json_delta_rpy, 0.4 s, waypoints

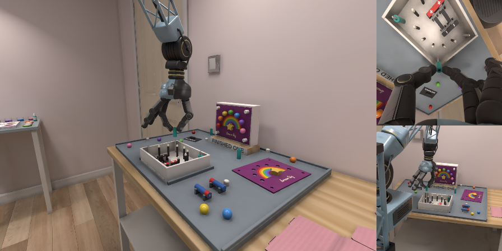R 741 88 129, -4 3 -100, -84 54 5, 11, tips 0 -19 176, 30 110 168, 0 16 178, -30 110 168. Camera 521 -548 280, 39 90 -22, 92 -40 -1

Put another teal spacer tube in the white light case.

{"arm": {"position": {"x": -0.8, "y": -1.4, "z": -3.1}, "rotation": {"roll": -0.1, "pitch": 0.2, "yaw": -0.1}, "grip": 0.00, "thumb": {"thumb_x": 0.0, "thumb_y": 2.7, "thumb_z": -0.8}, "index": {"index_x": 0.0, "index_y": -0.1, "index_z": 0.1}, "middle": {"middle_x": 0.0, "middle_y": -4.5, "middle_z": -1.5}, "ring": {"ring_x": 0.0, "ring_y": -0.1, "ring_z": 0.1}}}
